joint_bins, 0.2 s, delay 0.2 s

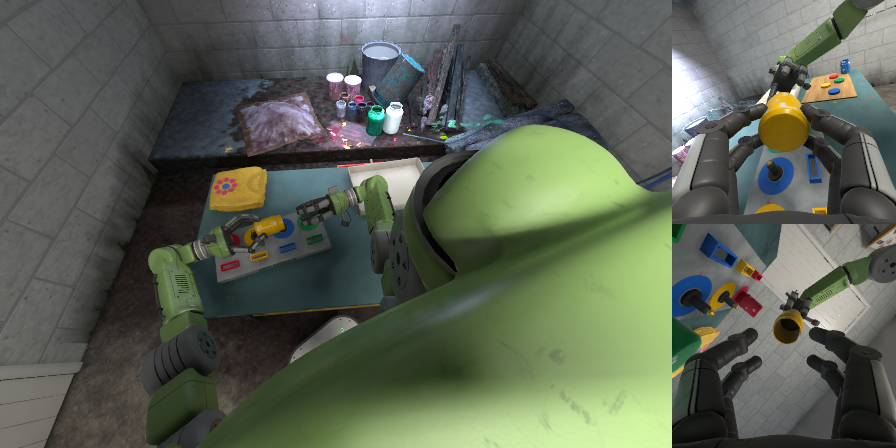R joints 37 -21 77 16 133 -139 -101, 453 -184 187, 27 96 -7, -65 24 72, 56, tips 19 -36 146, 18 36 146, -18 36 146, -18 -36 146. L joints 0 3 49 27 127 -125 11, 485 -51 192, -20 -98 -7, -92 21 -33, 34, tips 19 24 145, 18 -25 146, -18 -26 145, -18 25 145. Torso joints 790. Base. Head -37 60. Camera 88 -41 799, 39 -30 -87, -60 -80 0

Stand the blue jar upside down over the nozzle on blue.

153 105 144 145 108 126 132 115 128 128 128 128 128 128 128 128 128 128 128 128 127 126 136 134 108 130 136 40 128 132 130 128 122 131 128 122 131 128 134 131 128 128 128 128 128 128
